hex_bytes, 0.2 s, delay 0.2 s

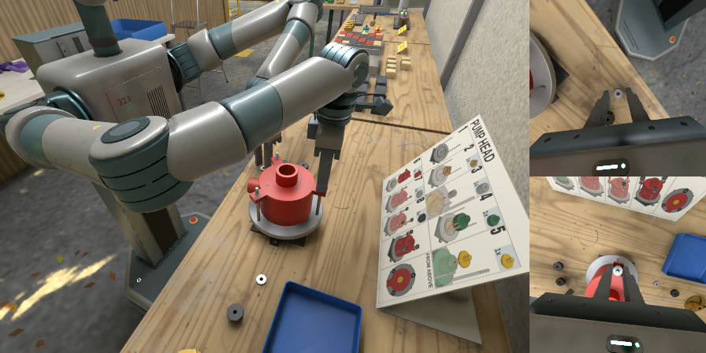R 124 419 447, 0 100 0, -28 0 -96, 23. L -18 565 691, 0 100 0, -62 0 78, 39. Base. Camera 586, -2 67 75, 100 2 0

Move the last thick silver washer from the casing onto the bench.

73A8FA7B7800800800FF183E75B5D780080080082D800800800
